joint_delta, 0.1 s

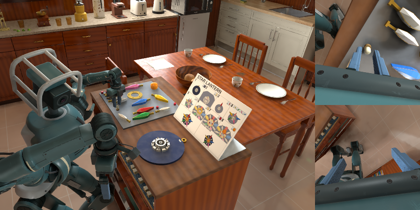R joints 2 133 26 97 -42 105 -157, 330 -349 280, 0 0 -100, 0 -100 0, 110. L joints 115 110 -90 135 -79 113 -12, 224 421 53, -1 0 -100, 63 78 0, 28. Torso joints 253. Base. Camera 470 -877 911, 0 83 -55, 100 1 2

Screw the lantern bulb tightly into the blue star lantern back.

R500500500500500500500500 L431511523505482455484500
